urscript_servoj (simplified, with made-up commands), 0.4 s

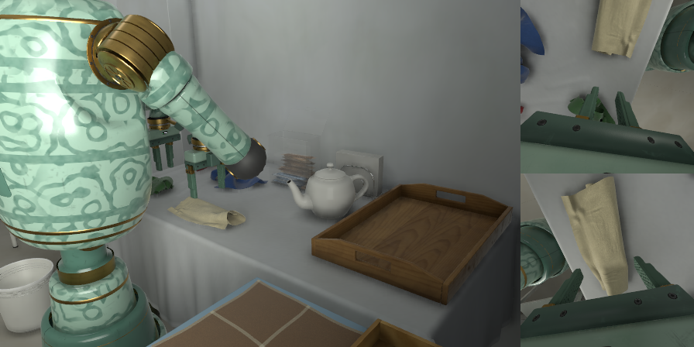R joints 47 11 -68 100 90 -131 31, 373 -6 85, 0 0 -100, 100 -1 0, 92. L joints 52 47 -67 123 98 -117 18, 363 189 124, 0 0 -100, -100 0 0, 31. Torso joints 346. Base. Camera -334 -904 495, 68 66 -31, 68 -73 -5
right: servoj([0.8170, 0.1889, -1.1836, 1.7475, 1.5678, -2.2816, 0.5461])
right: rq_move(42)
left: servoj([0.9038, 0.8117, -1.1736, 2.1474, 1.7176, -2.0506, 0.3169])
left: rq_move(183)
set_torso([0.346])
set_base([0.000, 0.000, 0.0000])

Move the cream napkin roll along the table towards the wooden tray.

right: servoj([0.7785, 0.1754, -1.1683, 1.6607, 1.4578, -2.1879, 0.4174])
right: rq_move(56)
set_base([0.000, 0.000, 0.0006])
